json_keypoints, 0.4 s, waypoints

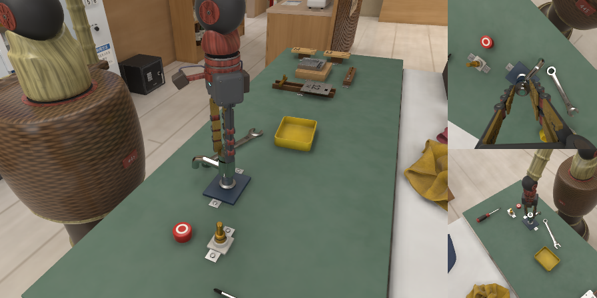R 503 -33 934, 0 0 -100, -60 80 0, 35. Camera 695 -522 1302, -31 76 -58, 94 35 -4
{"arm": {"points": [502.5, -33.3, 1054.5, 519.2, -55.0, 934.5, 486.3, -11.4, 934.5]}}

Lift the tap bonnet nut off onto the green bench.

{"arm": {"points": [502.9, -33.3, 1056.5, 523.5, -34.7, 936.4, 482.0, -31.6, 936.5]}}
